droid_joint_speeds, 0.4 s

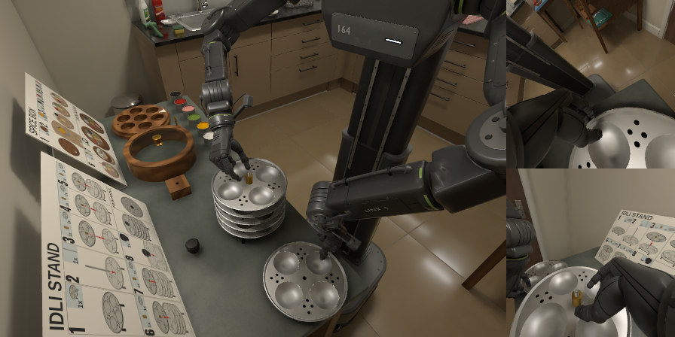R joints 30 55 -63 112 58 -30 41, 426 -97 166, -19 54 -82, 94 34 0, 23, tips 13 12 104, 12 58 105, 5 38 55, -8 35 50, -19 34 45. L joints 68 26 -124 88 86 -53 -115, 369 137 14, 34 0 -94, 94 1 34, 8, tips 13 -26 104, 20 -47 105, 5 -46 105, -8 -34 56, -18 -33 50. Torso joints 921. Base. Camera 746 297 632, -50 -55 -67, -72 69 -2

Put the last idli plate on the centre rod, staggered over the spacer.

[0.24, -0.07, 0.02, -0.43, 0.52, -0.03, -0.38, 0.33, 0.000, -0.034, -0.001, 0.000, 0.039, 0.001, 0.000, -0.004, 0.011, 0.000, -0.002, 0.011, 0.002, -0.003, 0.004, -0.05, 0.11, -0.03, 0.33, -0.92, 0.09, 0.73, 1.00, 0.008, -0.073, -0.033, -0.007, 0.032, -0.013, -0.002, 0.025, -0.018, 0.000, 0.000, -0.005, 0.001, 0.000, -0.003, -0.001, 0.000, 0.000, 0.000]
